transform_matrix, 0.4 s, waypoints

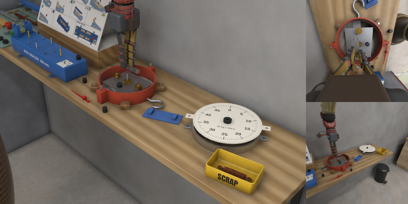R 694 -74 101, -1 0 -100, -99 17 1, 12. Camera -235 -845 723, 68 48 -55, 58 -82 0
matrix: -0.166 -0.986 -0.013 0.694 -0.986 0.166 -0.002 -0.074 0.004 0.013 -1.000 0.101; gripper: 0.012

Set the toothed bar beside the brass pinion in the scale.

matrix: -0.167 -0.986 -0.006 0.704 -0.986 0.167 0.002 -0.065 -0.001 0.006 -1.000 0.071; gripper: 0.000
